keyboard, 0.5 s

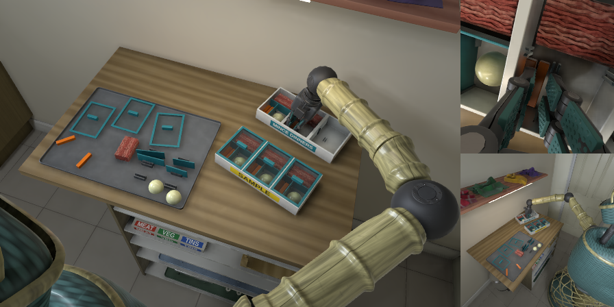R 272 921 784, -15 98 11, 77 18 -61, 16. Base. Camera 954, 4 82 58, 100 -5 0

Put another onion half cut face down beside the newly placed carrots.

> d2 r16 s2 x1
